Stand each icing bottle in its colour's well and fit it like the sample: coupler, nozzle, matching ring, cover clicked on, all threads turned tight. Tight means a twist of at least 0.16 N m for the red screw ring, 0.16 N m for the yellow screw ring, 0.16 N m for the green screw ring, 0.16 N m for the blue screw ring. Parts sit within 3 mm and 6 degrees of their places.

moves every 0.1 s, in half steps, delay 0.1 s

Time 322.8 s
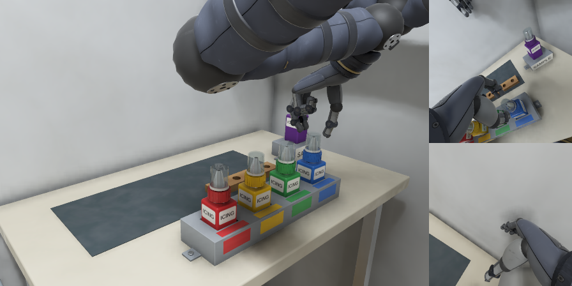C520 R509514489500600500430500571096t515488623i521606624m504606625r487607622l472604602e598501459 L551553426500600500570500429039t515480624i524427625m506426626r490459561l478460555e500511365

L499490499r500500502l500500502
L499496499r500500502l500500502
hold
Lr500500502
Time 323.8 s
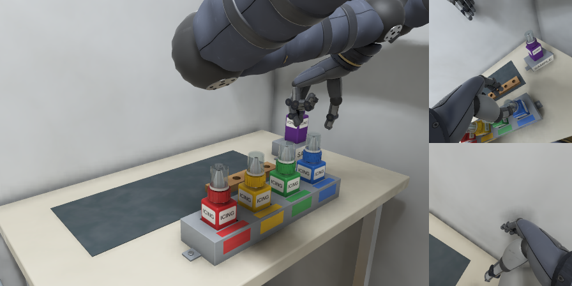C520 R509514489500600500430500571096t515488623i521606624m504606625r487607622l472604602e598501459 L551551426500600500570500429045t542468623i525405625m506411629r490461576l479462563e500510365

Lt499436454i501462475m498446473r493402518l478425524
Lt487458468r496424488l483428500
Lt491481484i499498498m499492493r500468482l493462490
Lt499498498i496511509m500508507r501491492l500489493
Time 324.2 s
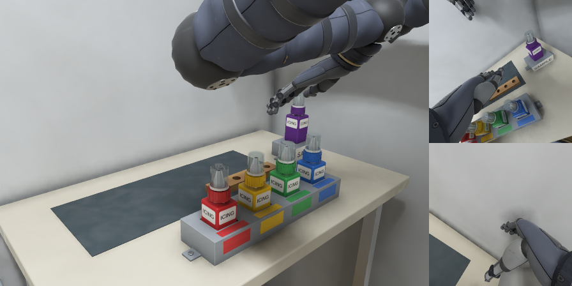C520 R509514489500600500430500571096t515488623i521606624m504606625r487607622l472604602e598501459 L551551426500600500570500429030t559399576i527360601m504349604r482364606l459388595e500510365

Lt500514509i491537524m499548523r501519511l501505503
Lt490529514i492569524m500591503r504566514l507538511
Lt477541510i496575512m502591469r506594483l515570491
Lt466545496i499550501m503559453r506575451l516567466
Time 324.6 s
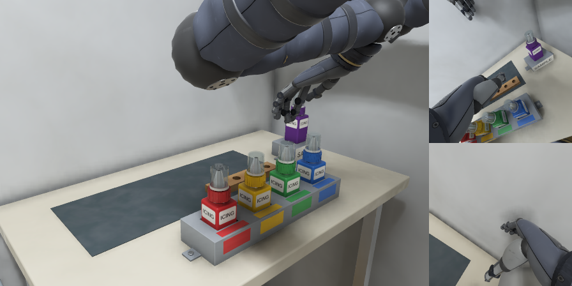C520 R509514489500600500430500571096t515488623i521606624m504606625r487607622l472604602e598501459 L551551426500600500570500429000t553416587i517413628m503420622r485404620l462408603e500510365

Lt473533493i499520497l518535457
Lt485518494i500509497m500504489r501506474l508507476
Lt494505498i500504499m500501494l501501492
L500502500t498502499m500500495r500500498l500500497
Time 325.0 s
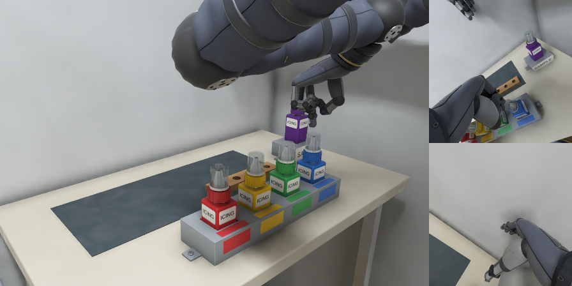C520 R509514489500600500430500571096t515488623i521606624m504606625r487607622l472604602e598501459 L551551426500600500570500429000t523455581i517451625m506456579r490460568l478462563e500510366

L500508500r500500499
L500516500
L500522500t499500500
L501524499
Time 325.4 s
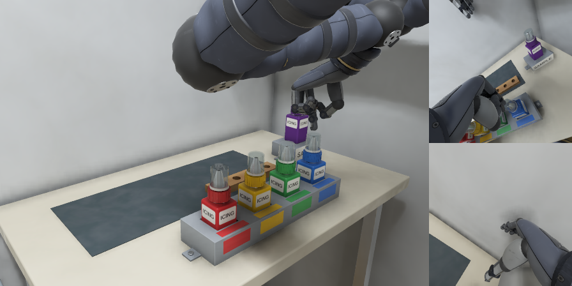C520 R509514489500600500430500571096t515488623i521606624m504606625r487607622l472604602e598501459 L551553426500600500570500429000t522456581i517452625m506456574r490460566l478461560e500511365

L501524499
L500534497500500500500
L500538497
L503542497e500510494
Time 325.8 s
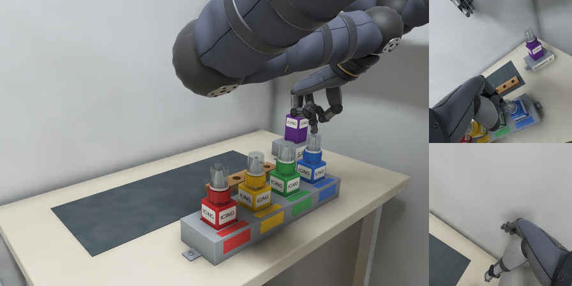C520 R509513488500600500430500571096t515488623i521606624m504606625r487607622l472604602e598501459 L550554426500600503570502429000t522456581i518456623m506456574r490460566l478461560e500512364

L506544497
L506540495
L506526495
L506510495i499494502
